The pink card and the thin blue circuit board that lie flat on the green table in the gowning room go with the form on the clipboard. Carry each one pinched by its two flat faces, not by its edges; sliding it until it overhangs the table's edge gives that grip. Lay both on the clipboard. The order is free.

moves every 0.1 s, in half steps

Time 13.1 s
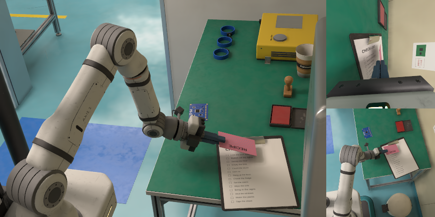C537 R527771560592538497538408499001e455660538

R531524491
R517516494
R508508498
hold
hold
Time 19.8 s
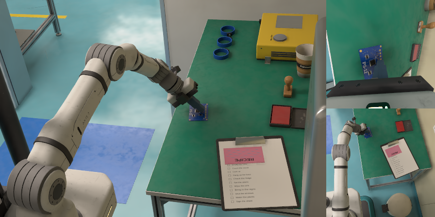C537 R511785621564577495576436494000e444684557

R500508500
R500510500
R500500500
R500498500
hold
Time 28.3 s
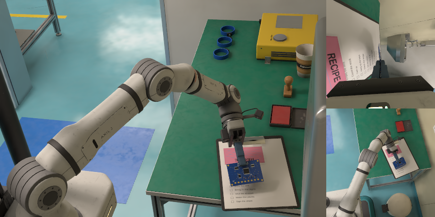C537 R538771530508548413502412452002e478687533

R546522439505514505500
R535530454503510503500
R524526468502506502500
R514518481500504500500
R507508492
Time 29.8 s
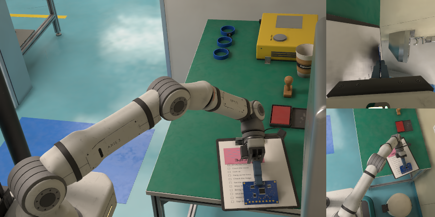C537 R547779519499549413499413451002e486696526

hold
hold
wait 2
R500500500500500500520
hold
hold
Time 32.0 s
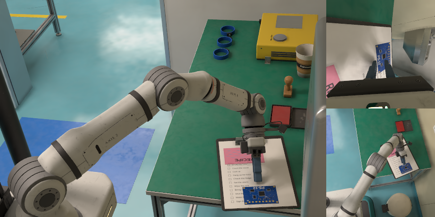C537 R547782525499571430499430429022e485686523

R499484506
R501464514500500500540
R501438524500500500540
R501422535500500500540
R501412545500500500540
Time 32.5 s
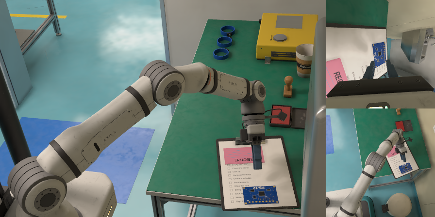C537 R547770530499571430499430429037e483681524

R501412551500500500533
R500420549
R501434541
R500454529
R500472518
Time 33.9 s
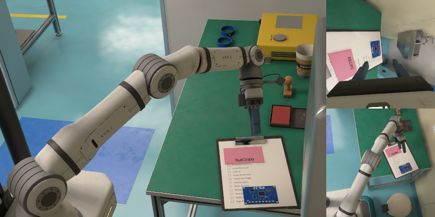C537 R547749543499571430499430429070e479679528

done
